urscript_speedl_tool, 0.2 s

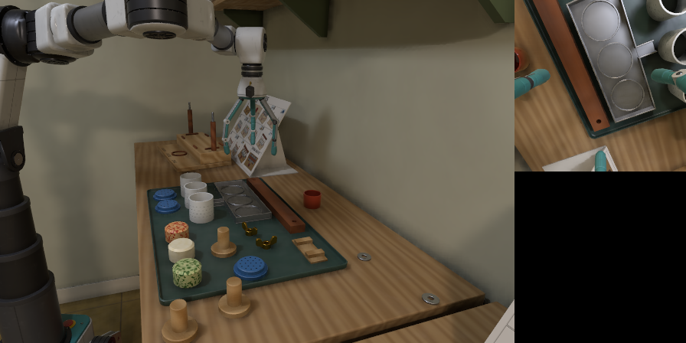R -15 263 997, 0 100 0, -84 0 54, 137, tips 0 -75 200, 65 38 200, -65 38 200. Base. Camera 426, 0 32 95, 100 -1 0

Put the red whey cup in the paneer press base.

speedl(in_tool([-0.035, -0.102, 0.040, 0.00, 0.00, 0.08]), a=5)
rq_move(81)
set_thumb([0.000, 0.038, 0.000])
set_index([-0.032, -0.021, 0.000])
set_middle([0.032, -0.021, 0.000])
set_base([0.000, 0.000, 0.00])
